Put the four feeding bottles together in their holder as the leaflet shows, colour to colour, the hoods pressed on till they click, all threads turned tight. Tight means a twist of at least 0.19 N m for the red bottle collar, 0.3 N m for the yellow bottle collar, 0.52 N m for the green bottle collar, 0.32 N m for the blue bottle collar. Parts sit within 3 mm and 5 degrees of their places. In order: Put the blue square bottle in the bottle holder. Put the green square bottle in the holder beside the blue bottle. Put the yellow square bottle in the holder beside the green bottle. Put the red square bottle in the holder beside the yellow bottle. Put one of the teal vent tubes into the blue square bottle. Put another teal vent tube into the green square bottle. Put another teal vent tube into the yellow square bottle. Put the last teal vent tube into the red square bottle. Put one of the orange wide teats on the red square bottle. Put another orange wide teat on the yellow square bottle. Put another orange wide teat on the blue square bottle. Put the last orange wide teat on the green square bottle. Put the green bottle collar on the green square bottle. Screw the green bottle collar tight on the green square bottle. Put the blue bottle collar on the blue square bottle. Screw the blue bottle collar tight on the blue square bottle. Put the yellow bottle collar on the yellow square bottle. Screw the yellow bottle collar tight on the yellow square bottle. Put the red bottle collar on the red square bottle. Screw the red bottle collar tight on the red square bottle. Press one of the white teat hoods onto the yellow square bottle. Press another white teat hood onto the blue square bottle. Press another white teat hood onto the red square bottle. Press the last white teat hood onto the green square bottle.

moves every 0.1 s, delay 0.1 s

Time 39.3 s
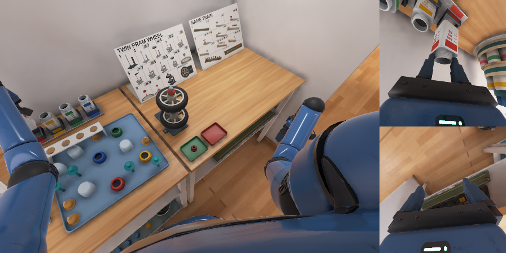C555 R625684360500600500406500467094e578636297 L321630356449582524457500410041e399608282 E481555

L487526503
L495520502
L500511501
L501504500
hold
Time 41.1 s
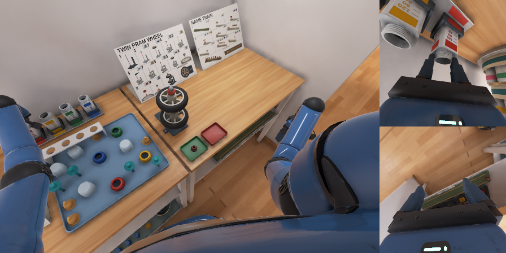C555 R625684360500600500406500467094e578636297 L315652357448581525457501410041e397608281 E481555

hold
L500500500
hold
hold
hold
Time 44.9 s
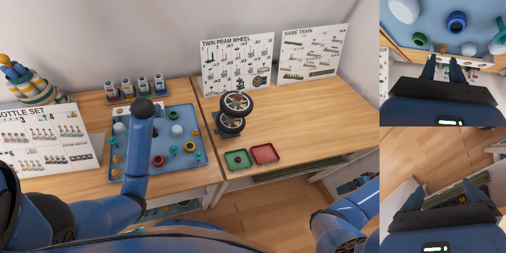C555 R671684291500600500401500512094e601636255 L463650369495582557400500490034e454647272 E507555

L541500467499513500500
L542500467500512500500
L542500466500512500500
L541499466500512500500
L541498466500512499500
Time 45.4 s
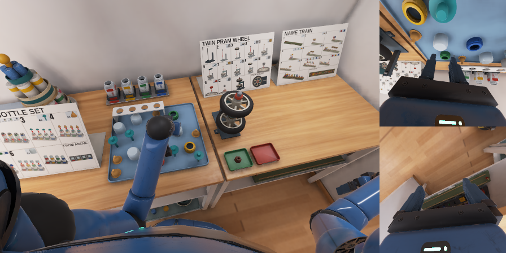C555 R671684291500600500401500512094e601636255 L485650350507582557401499513034e455650259 E507555

L541498465500511499500
L540498466500510500500
L537498468500507500500
L533497471500504499500
L525498478
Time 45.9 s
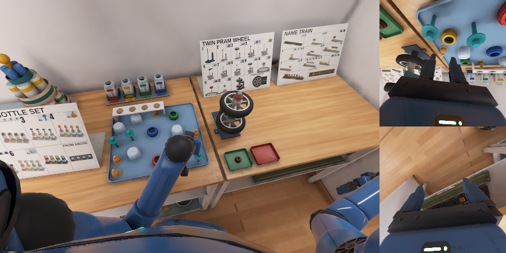C555 R671684291500600500401500512094e601636255 L506649332516582555404499529034e454650253 E507555

L517498485
L508499492
hold
L500500500
hold
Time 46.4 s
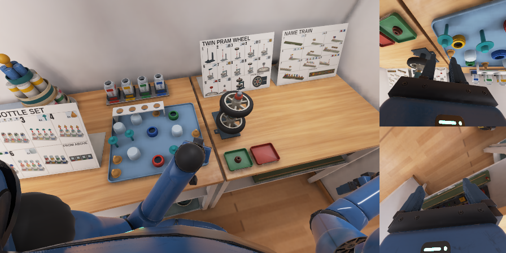C555 R671684291500600500401500512094e601636255 L512648326517582555405500530034e455650252 E507555

hold
L501511501
L501522502499501500500
L500524501
L499519500500500500475
L500512500
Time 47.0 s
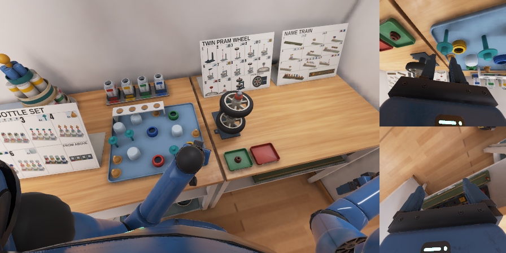C555 R671684291500600500401500512094e601636255 L512654327518582554405500531034e452651250 E507555

L500507500
hold
hold
hold
hold
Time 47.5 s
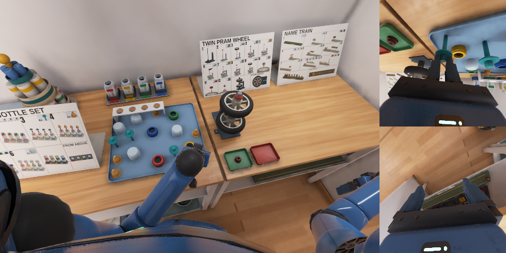C555 R671684291500600500401500512094e601636255 L512659327518582554405500531017e450651248 E507555

hold
hold
L500490500
L500480501
L498476505
L496475510
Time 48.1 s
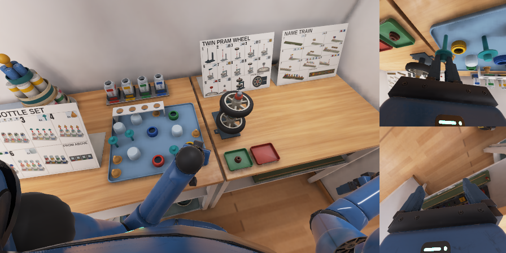C555 R671684291500600500401500512094e601636256 L512654327518582554405500531016e452651250 E507555

L492474519
L488474528
L483476536
L480480540
L479484543500499501500
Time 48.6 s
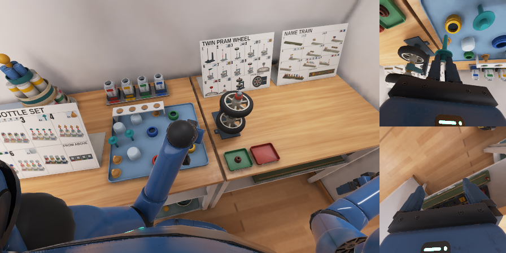C555 R671684291500600500401500512094e601636255 L506640342518582554405500531016e461649262 E507555

L478486544501497501500
L478488544501496500500
L477490544500496500500
L477492544500496500500
L477493544501496500500
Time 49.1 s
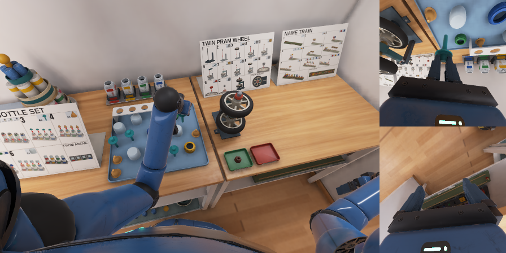C555 R671684291500600500401500512094e601636255 L495634364515582555404500526016e464643281 E507555

L477493545501496500500
L477493545500496500500
L477494545501495500500
L477495544501495500500
L477496544501496500500
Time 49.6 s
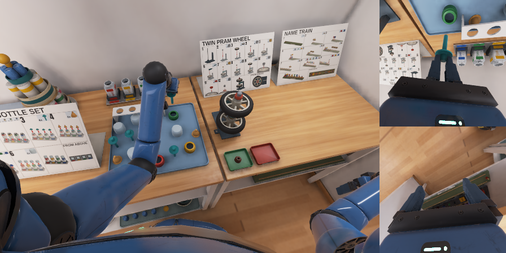C555 R671684291500600500401500512094e601636255 L481631391510582556402500518016e462635297 E507555

L477496545501497500500
L477497545500498500500
L478497545
L479498545
L480499545
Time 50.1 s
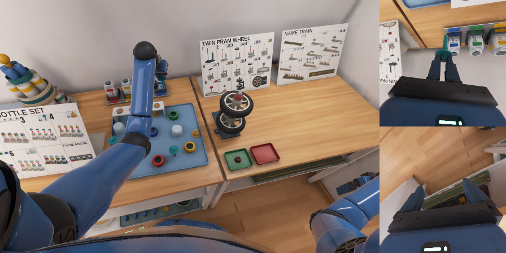C555 R671684291500600500401500512094e601636255 L469629414508583556401500514016e457622313 E507555

L481500544
L483501542
L489503535
L494504525
L499503515
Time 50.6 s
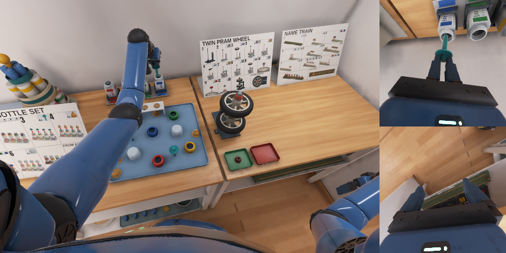C555 R671684291500600500401500512094e601636255 L459630438508583556401500514016e452602327 E507555

L501502508
hold
hold
hold
hold
hold
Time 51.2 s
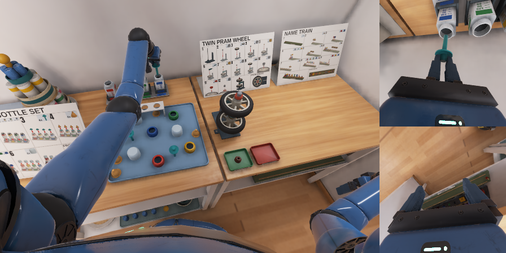C555 R671684291500600500401500512094e601636255 L459631442508582556401500514016e452597330 E507555

hold
L500513500
L500526501
L500531501
L500528500
L500522499
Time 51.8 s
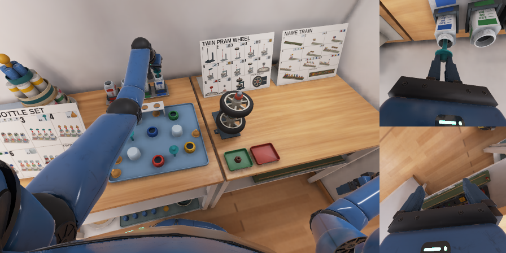C555 R671684291500600500401500512094e601636255 L459642442508582556401500514016e452598329 E507555

L500514499
L500508499
L500505500501500500518
hold
hold
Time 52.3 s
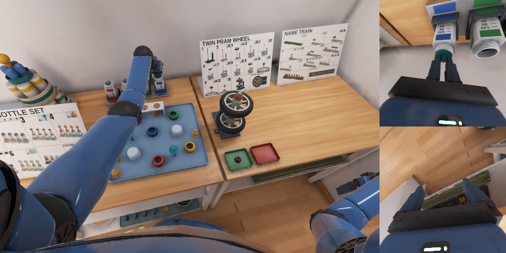C555 R671684291500600500401500512094e601636255 L459648442508582557401500514016e452600329 E507555

hold
hold
hold
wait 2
L501499491
L503498480500499499500
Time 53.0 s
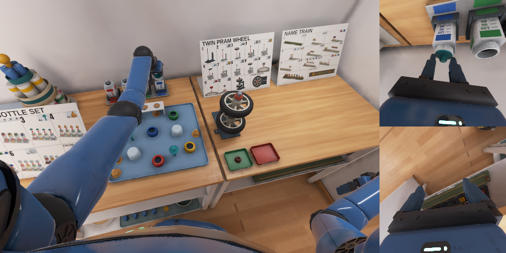C555 R671684291500600500401500512094e601636255 L459648442508582557401500514034e452600329 E507555

L506498468
L508498459500498500500
L510500453
L511501450500498500500
L512501448499498500500
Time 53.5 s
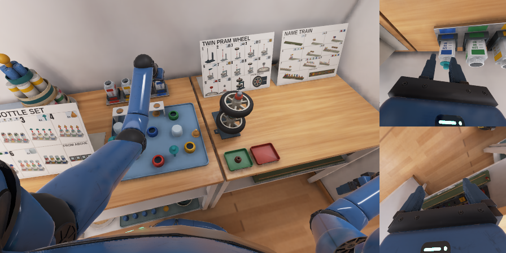C555 R671684291500600500401500512094e601636255 L462647424507582557401500512034e453622313 E507555

L511501448499497500500
L512501448500497500500
L513502448500497500500
L513501449499497500500
L512501449499497500500
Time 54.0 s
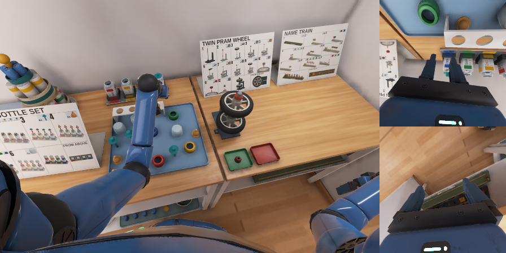C555 R671684291500600500401500512094e601636255 L469648395504582558400501507034e456639292 E507555

L513501448500497500500
L513501448500497500500
L513500449499498500500
L514500449499498500500
L514501448500497500500
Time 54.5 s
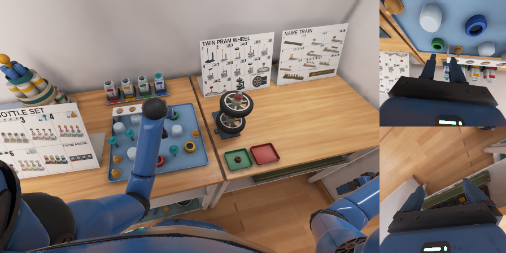C555 R671684291500600500401500512094e601636255 L475648369501582558400501502034e457647271 E507555

L514501449500497500500
L513500452499498500500
L512500456499498500500
L510500466
L507500476500499500500
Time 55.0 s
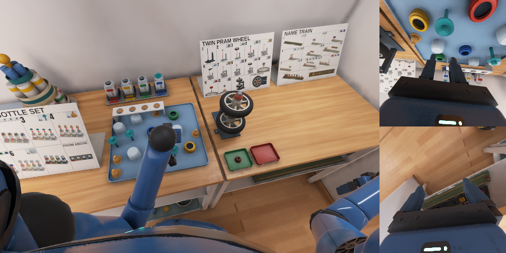C555 R671684291500600500401500512094e601636256 L483648340498582557400500497034e453651252 E507555

L504500487
hold
hold
hold
hold
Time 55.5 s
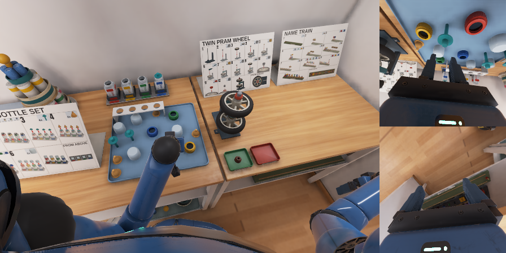C555 R671684291500600500401500512094e601636255 L485648333498582557400500496034e451651249 E507555

L500511500
L500522500
L500523500
L500518500500500500475
L500513500
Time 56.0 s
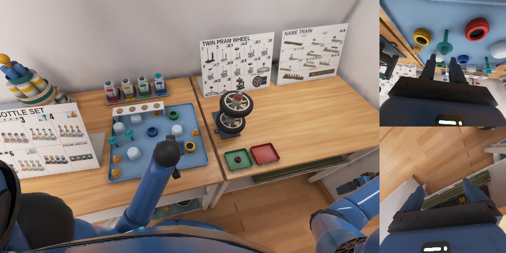C555 R671684291500600500401500512094e601636255 L485655333498582557400500496034e448651245 E507555

L500507500
L500503500
hold
hold
hold
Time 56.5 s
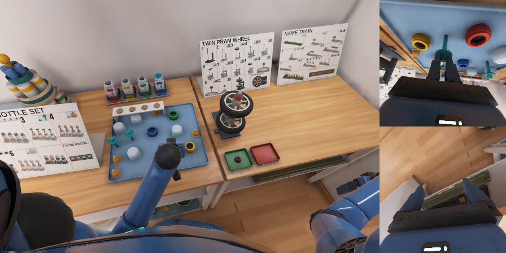C555 R671684291500600500401500512094e601636255 L485659333498582557400500496017e446651243 E507555

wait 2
L499490500
L499480501
L498476505
L497475510
L493474518
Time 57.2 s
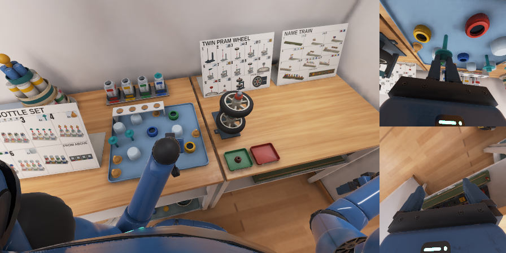C555 R671684291500600500401500512094e601636256 L484652334498582557400500496016e449651247 E507555

L489473527
L485476535
L482480541
L480484543
L479486544
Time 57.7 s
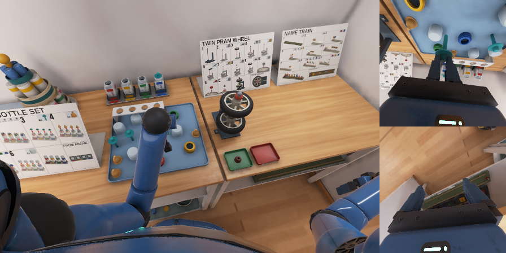C555 R671684291500600500401500512094e601636255 L477638353498582557400500496016e457648266 E507555

L478488544501501500500
L478490544
L478492544
L478493544
L478494544500499500500
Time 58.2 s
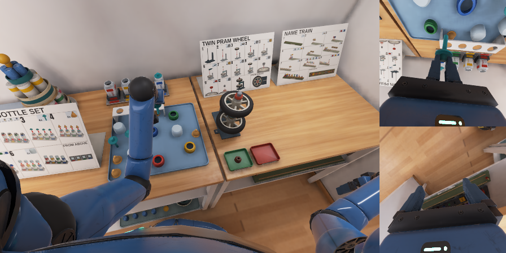C555 R671684291500600500401500512094e601636255 L465633377498582557400500497016e457642286 E507555

L478494544
L478495544
L478496545
L478496545
L477496544
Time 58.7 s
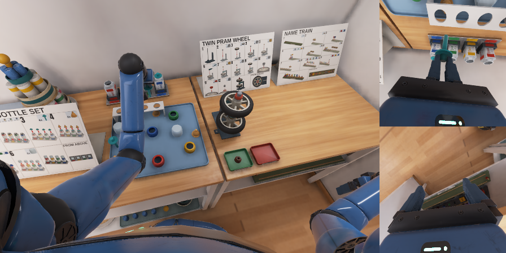C555 R671684291500600500401500512094e601636255 L452630402498583556400500496016e452631304 E507555

L478497544
L478498544
L479500544
L482501542
L487502534
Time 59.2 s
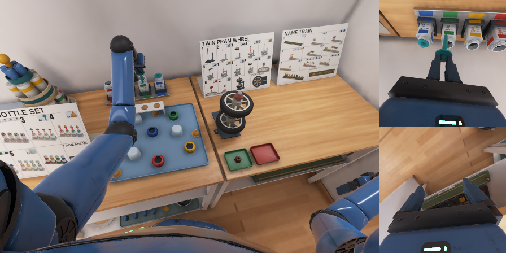C555 R671684291500600500401500512094e601636255 L440629427498583556400500496016e446615319 E507555

L492503524
L496503515
L499503508
L501502503
hold
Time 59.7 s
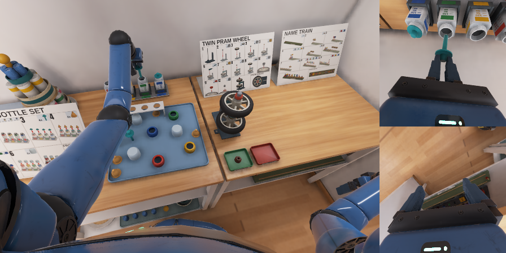C555 R671684291500600500401500512094e601636255 L436630437498582557400500496016e443603327 E507555

hold
hold
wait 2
L500513500
L500526499501500500500
L500531499
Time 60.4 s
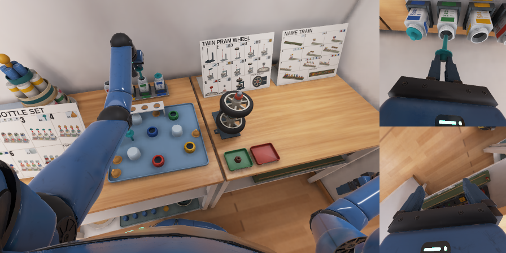C555 R671684291500600500401500512094e601636256 L436635437498582557400500496016e443604327 E507555

L500529500
L500522500
L500515499
L500508499
L500505499500500500518
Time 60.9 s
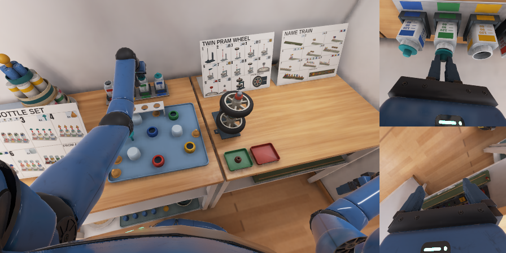C555 R671684291500600500401500512094e601636255 L436647437498582558400500496016e444608324 E507555

hold
L500501500
hold
hold
hold
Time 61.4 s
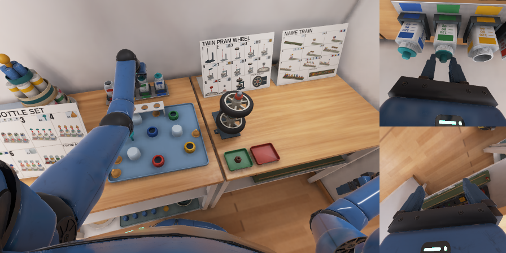C555 R671684291500600500401500512094e601636255 L436648437498582558400500496034e444608324 E507555

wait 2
L500497492
L499496483
L499497471499499500500
L499498461499498500500
L498500453498498500500
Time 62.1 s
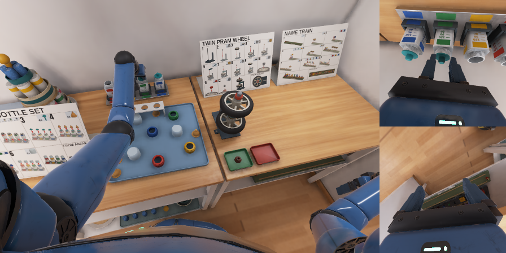C555 R671684291500600500401500512094e601636255 L436647432498582557400500496034e444616318 E507555

L497502449498498500500
L497503448498497499500
L497504448497497499500
L497504448497498500500
L497503449497498500500
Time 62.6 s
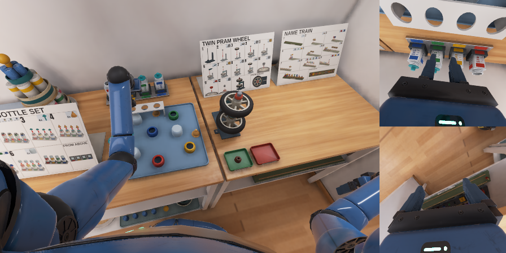C555 R671684291500600500401500512094e601636255 L435647402496584555400501491034e444634299 E507555

L497502448
L497502448497499500500
L497502448497499500500
L497501449498499500500
L498500454
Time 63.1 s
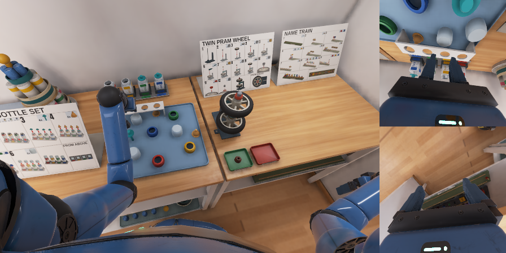C555 R671684291500600500401500512094e601636255 L433648374494586551401500488034e445645279 E507555

L498500461
L498500472499500500500
L499500482
L500501491
hold
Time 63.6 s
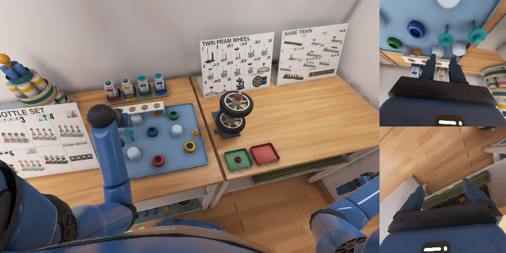C555 R671684291500600500401500512094e601636256 L432648355494586550401500488034e446649265 E507555

L500500500
hold
hold
L499512500
L499523501499500500500
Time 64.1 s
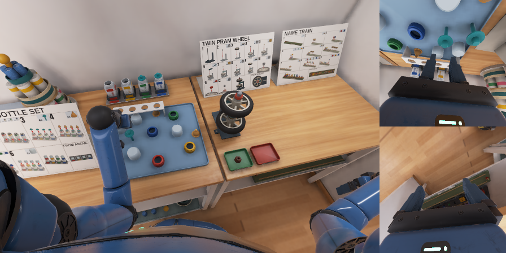C555 R671684291500600500401500512094e601636255 L432648354494586550401500488034e447649265 E507555

L499523501
L500518500500499500475
L500513499
L500508499500500500500
hold
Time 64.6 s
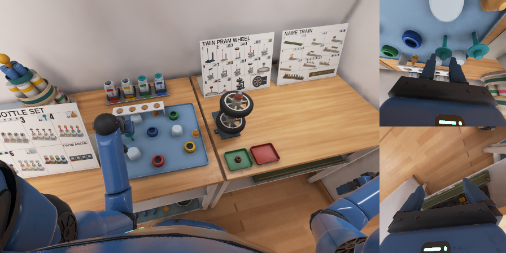C555 R671684291500600500401500512094e601636255 L432658354494587549401500487034e448650259 E507555

L500500500
hold
hold
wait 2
L500491500
L500483501
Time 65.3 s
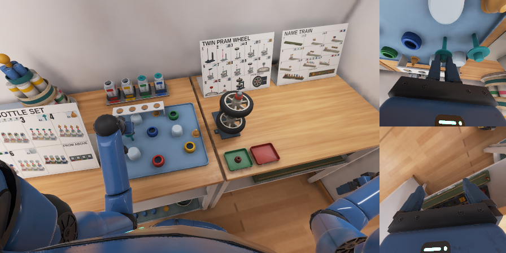C555 R671684291500600500401500512094e601636255 L432660354494587549401500487016e448650258 E507555

L499480504
L499480508
L498478515500501500500
L496475524500502500500
L493474534500502500500
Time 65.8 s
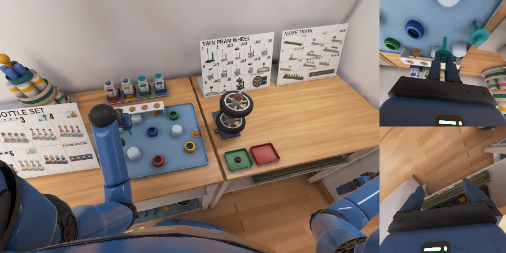C555 R671684291500600500401500512094e601636256 L432650357494587549401500487016e446648268 E507555

L492475542
L491478546500499500500
L490481547500498500500
L489483548
L488486549501499500500
